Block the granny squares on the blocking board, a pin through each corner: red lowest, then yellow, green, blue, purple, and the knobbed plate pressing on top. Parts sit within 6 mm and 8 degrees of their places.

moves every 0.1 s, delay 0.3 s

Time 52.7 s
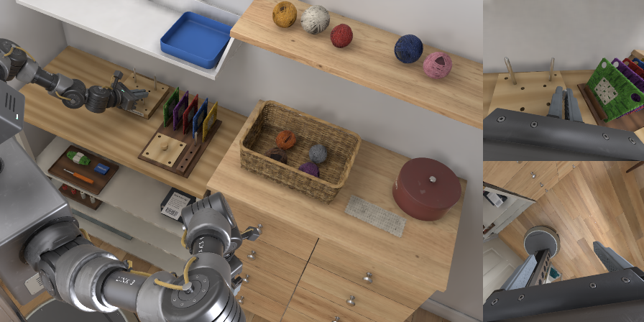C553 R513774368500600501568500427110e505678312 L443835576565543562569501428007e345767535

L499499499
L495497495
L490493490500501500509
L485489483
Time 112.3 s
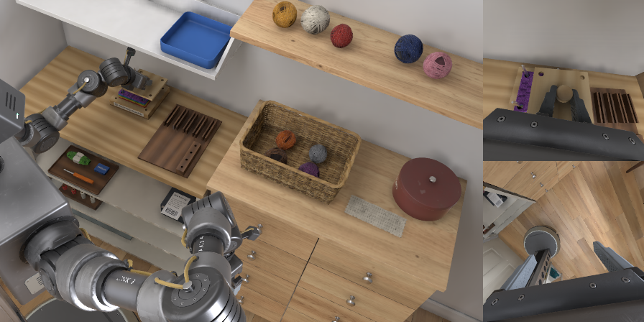C553 R513774368500600500568500427110e505678312 L443820579537571560585500447026e369810500

L495500506
hold
hold
hold
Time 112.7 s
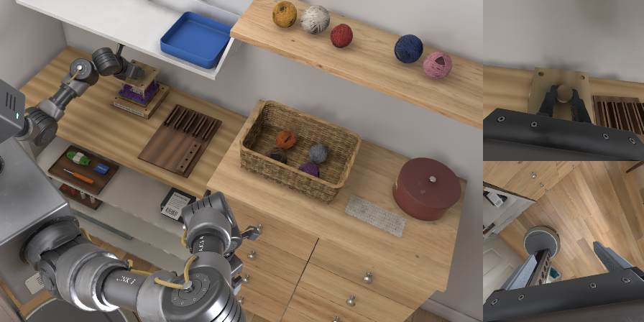C553 R513774368500600500568500427110e505678312 L436820590537571560585500448026e367807504

hold
hold
L500504500
L500509499
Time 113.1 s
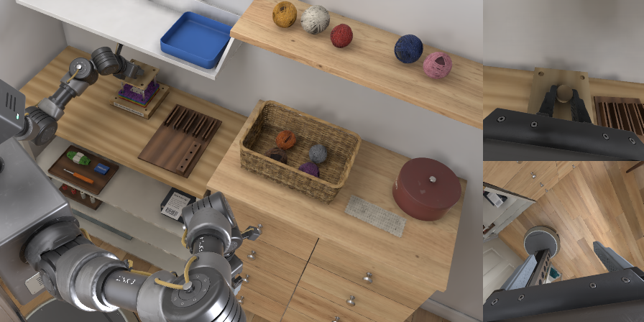C553 R513774368500600500568500427110e505678312 L436820590537570560585500448026e366807504

L499514499
L499514499
L499514500
L500514500
L500517500
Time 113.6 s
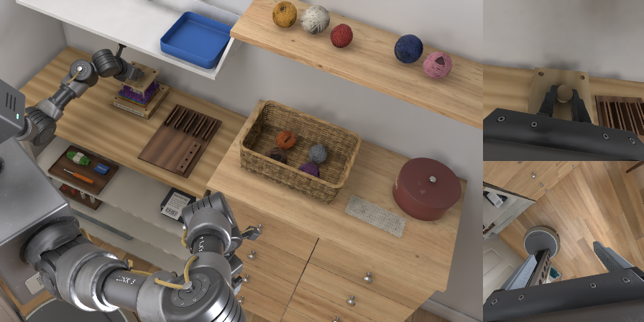C553 R513774368500600500568500427110e505678312 L436823590537570560585500448026e365807504

L500518500
L500519500
L500518500
L499514499e500502496
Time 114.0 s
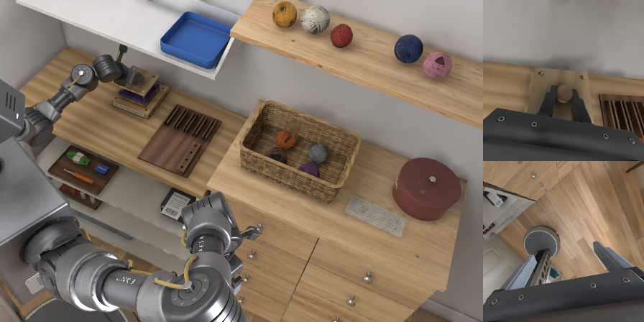C553 R513774368500600500568500427110e505678312 L436829590537570560585500448026e363808504

L499508499e502502497
L500503499
hold
hold
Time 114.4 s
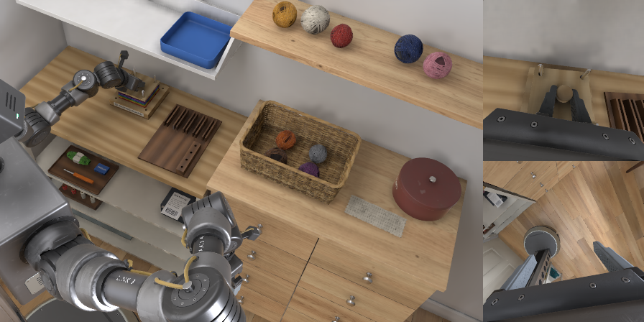C553 R513774368500600500568500427110e505678312 L436836590537571560585500448026e361809503

hold
L500501500
hold
L500500500
L500500500499500501516
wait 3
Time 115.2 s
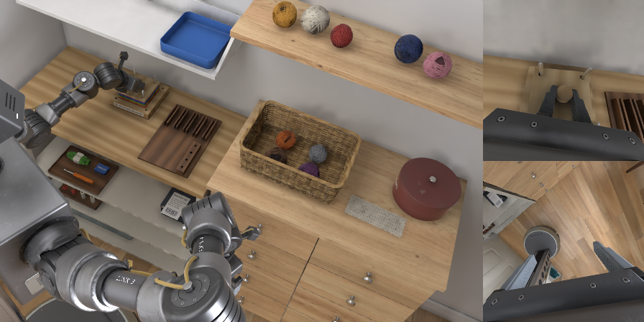C553 R513774368500600501568500427110e505678312 L436837590537570560585500448026e361809502

hold
hold
L500499499
L498495496
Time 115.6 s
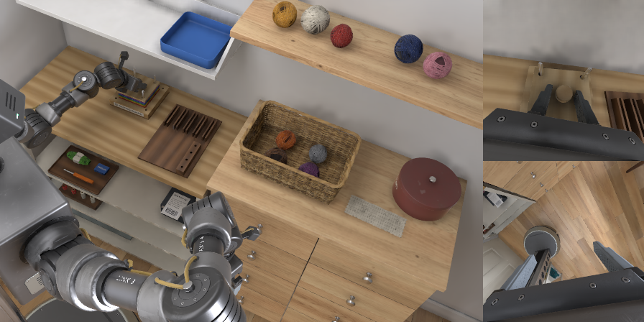C553 R513774368500600500568500427110e505678312 L436837590537571560585500448042e362809503

L495491492
L491483485
L487476478
L484472470
L482473464
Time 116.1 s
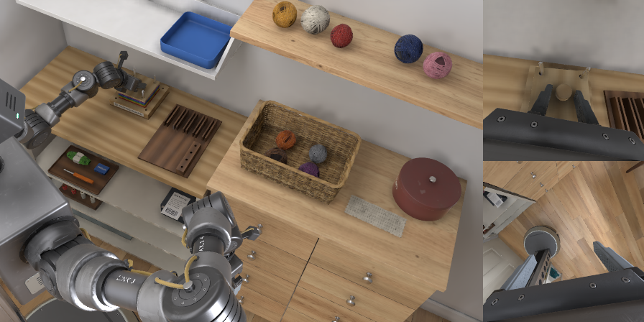C553 R513774368500600500568500427110e505678312 L435835588537571560585500448042e361809502

L481477460500500500500e511520462
L482483459
L485489465
L488492473
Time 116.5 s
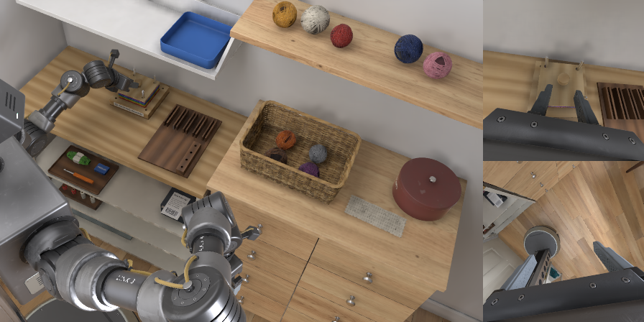C553 R513774368500600500568500427110e505678312 L429825578537571560585500448042e360814495

L492496484
L496498492
hold
L500500499
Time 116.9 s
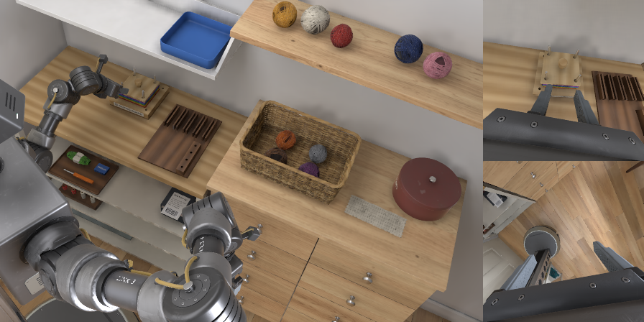C553 R513774368500600500568500427110e505678312 L423820564537571560585500448042e366821480

hold
hold
hold
hold
